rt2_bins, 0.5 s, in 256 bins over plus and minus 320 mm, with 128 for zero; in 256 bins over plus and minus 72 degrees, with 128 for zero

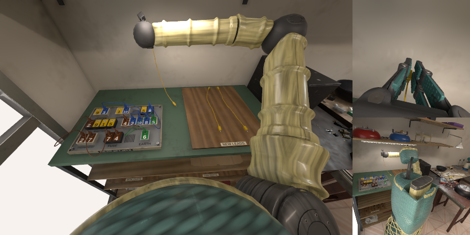R 881 -194 368, 93 -30 -22, -31 -95 0, 11. Base. Head -22 46. Camera 125 -31 524, 64 -26 -72, -38 -93 0

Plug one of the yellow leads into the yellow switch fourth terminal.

0 147 180 133 128 129 128 255 128 128 128 128 128
